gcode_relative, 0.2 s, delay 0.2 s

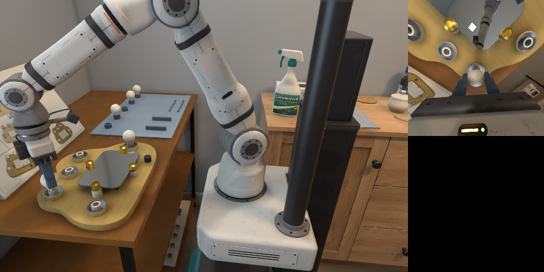R 536 202 854, 0 0 -100, -74 67 0, 38. Base. Camera 80 702 1261, 12 -88 -46, -99 -13 0

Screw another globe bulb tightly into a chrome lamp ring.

G91 G1 X0.5 Y0.2 Z-0.2 A0.4 B-0.3 C25.7 S52.5
